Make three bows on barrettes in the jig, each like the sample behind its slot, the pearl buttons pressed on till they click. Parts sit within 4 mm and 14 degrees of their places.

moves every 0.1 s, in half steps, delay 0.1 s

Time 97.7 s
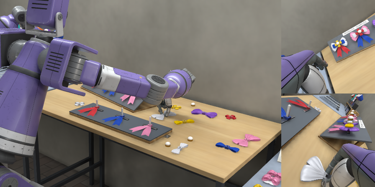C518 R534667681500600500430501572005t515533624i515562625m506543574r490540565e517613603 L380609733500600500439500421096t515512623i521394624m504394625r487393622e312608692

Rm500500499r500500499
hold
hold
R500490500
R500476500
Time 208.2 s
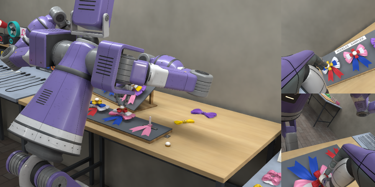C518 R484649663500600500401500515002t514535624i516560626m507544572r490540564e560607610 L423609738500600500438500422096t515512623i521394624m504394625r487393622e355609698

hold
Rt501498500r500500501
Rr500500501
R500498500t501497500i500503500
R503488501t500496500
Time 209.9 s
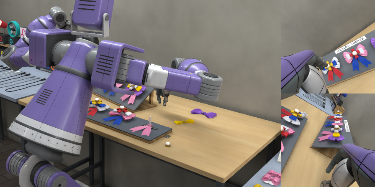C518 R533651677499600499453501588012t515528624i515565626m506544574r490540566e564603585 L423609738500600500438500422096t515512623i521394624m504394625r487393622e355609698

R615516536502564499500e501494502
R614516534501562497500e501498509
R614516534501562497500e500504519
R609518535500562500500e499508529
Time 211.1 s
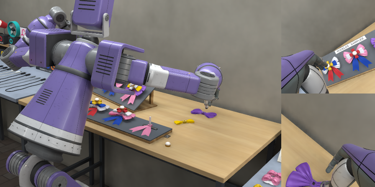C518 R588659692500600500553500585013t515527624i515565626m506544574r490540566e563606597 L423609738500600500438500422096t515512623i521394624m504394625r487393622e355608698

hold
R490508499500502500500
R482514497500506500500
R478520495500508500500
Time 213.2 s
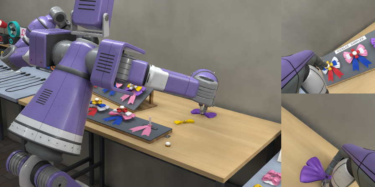C518 R582667691500600500557500582006t515531624i516560625m506544573r490540565e562610596 L423609738500600500438500422096t515512623i521394624m504394625r487393622e355609698

hold
hold
R500490500e504488502
R501480497
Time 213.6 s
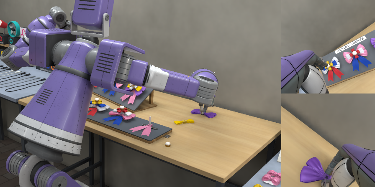C518 R582667691500600500557500582005t515531624i516560626m506544573r490540565e562610596 L423609738500600500438500422096t515512623i521394624m504394625r487393622e355609698

R498472480500502500500
R494472459
R491466435500502500500
R488464418500504500500
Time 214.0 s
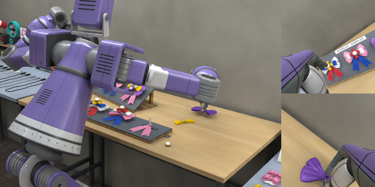C518 R582661685500600500558500582005t515531624i516560626m506543573r490540564e564606592 L423609738500600500438500422096t515512623i521394624m504394625r487393622e355609698

R487460405t501501500
R487458401498504501500
R485458397498504501500
R486460403t500502500
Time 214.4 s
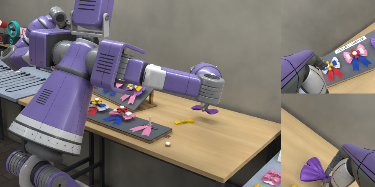C518 R579652665500600500560499580005t515531624i516560626m506543573r490540564e563601572 L423609738500600500438500422096t515512623i521394624m504394625r487393622e355609698

R487464412498502501500i500499499
R491470426498504501500
R492478449
R496488470
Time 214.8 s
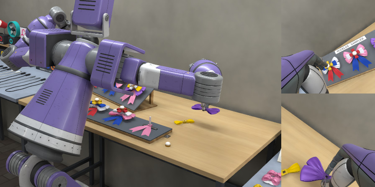C518 R576645647500600500562500578005t515531624i516560625m506543573r490540564e557593552 L423609737500600500438500422096t515512623i521394624m504394625r487393622e355609698

R499494487
R500498496
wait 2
B499501500
B495506500
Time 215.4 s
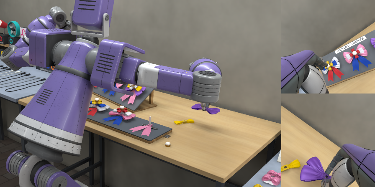C518 R576644645500600500562500578005t515532624i516560625m506543573r490540564e556592550 L423609738500600500438500422096t515512623i521394624m504394625r487393622e355609698

B488512500
B482518501
B477524501
B473529501
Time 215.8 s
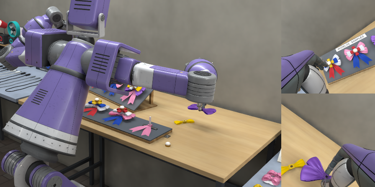C518 R570644645500600500562500578005t515532624i516560625m506543573r490540564e550592550 L417609737500600500438500421096t515512623i521394624m504394625r487393622e349608697

B470532500
B467534501
B466535501
B466535501
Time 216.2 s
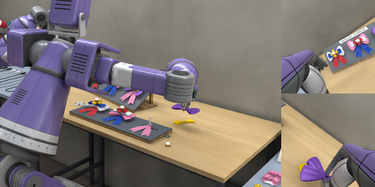C518 R551644643500600500562500579005t515532624i516560625m506543573r490540564e532592548 L398609735500600500438500421096t515512623i521394624m504394625r487393622e330608695

B468533501
B470532501
B473528501
B478523500
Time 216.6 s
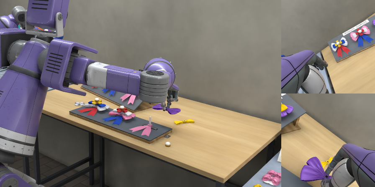C518 R531644642500600500562500579005t515532624i516560625m506543573r490540564e512592547 L378609733500600500439500421096t515512623i521394624m504394625r487393622e310609693

B482518500
B488512500
B494506500
hold
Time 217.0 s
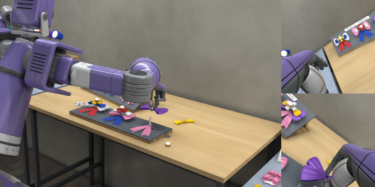C518 R519644640500600500562500579005t515532624i516560625m506543573r490540564e500592546 L365609732500600500439500421096t515512623i521394624m504394625r487393622e298609691

hold
hold
hold
hold
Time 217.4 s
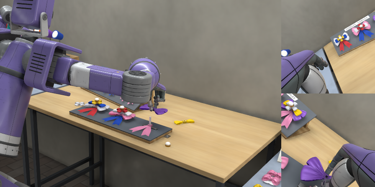C518 R519644640500600500562500579005t515532624i516560625m506543573r490540564e500592546 L366609732500600500439500421096t515512623i521394624m504394625r487393622e298609691

hold
hold
R500494500
R499488498
R501492495
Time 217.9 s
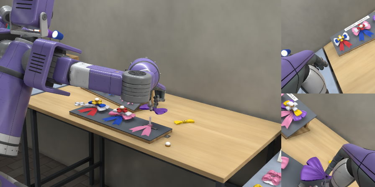C518 R519644640500600500562500579005t515532624i516560625m506543573r490540564e500592546 L366609732500600500439500421096t515512623i521394624m504394625r487393622e298609691

R502500492
R500510493
R500514496
hold
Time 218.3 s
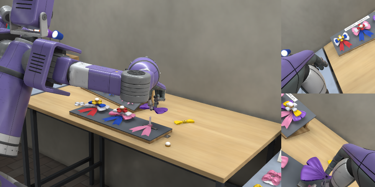C518 R519643639500600500562500579005t515532624i516560625m506543573r490540564e499591544 L366609732500600500439500421096t515512623i521394624m504394625r487393622e298609691

hold
hold
R495508499500502500500
R486516497
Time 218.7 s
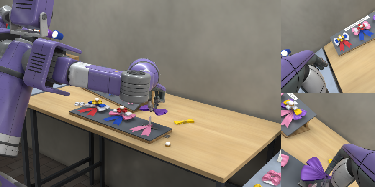C518 R519645639500600500562500579005t515532624i516560625m506543573r490540564e499591544 L366609732500600500439500421096t515512623i521394624m504394625r487393622e298609691

R484520496
R486518497
R493516497
R499514498
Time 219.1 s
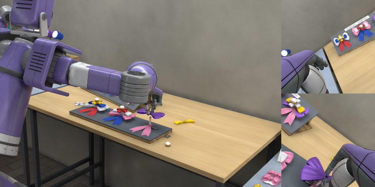C518 R516649638500600500562500578005t515532624i516560625m506543573r490540564e499592544 L366609732500600500439500421096t515512623i521394624m504394625r487393622e298609691

R500510500
R500508500
R500508500
R500510500
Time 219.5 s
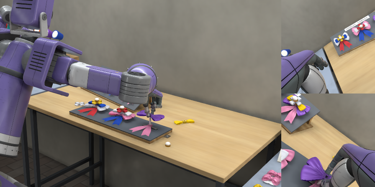C518 R516651638500600500562500578005t515532624i516560625m506543573r490540564e499592544 L366609732500600500439500421096t515512623i521394624m504394625r487393622e298609691

hold
hold
hold
hold
R500512500
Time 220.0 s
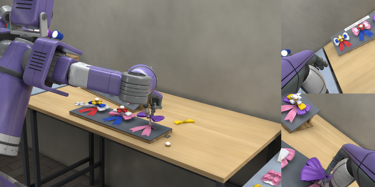C518 R516652638500600500562500578005t515532624i516559625m506543573r490540564e499592544 L366609732500600500439500421096t515512623i521394624m504394625r487393622e298609691

R500524500
R500528500
R500524500
R500522500
